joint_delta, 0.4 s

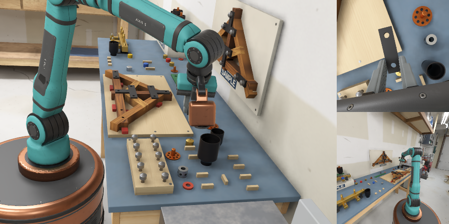R joints 59 9 94 15 89 50, 436 -521 109, 12 30 -95, 93 -37 0, 23. Base. Camera -62 -1352 560, 41 80 -44, 91 -40 10

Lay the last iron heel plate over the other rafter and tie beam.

R545410606477508411477 B500500500
